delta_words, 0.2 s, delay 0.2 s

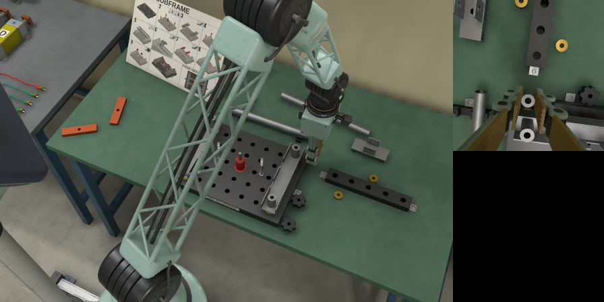R 226 1284 881, 1 100 0, -43 1 -90, 23. Base. Camera 1368, -3 82 57, 100 4 0

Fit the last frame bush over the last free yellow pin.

R left 36 up 87 near 3 tipaway 0 close 10 B500500500
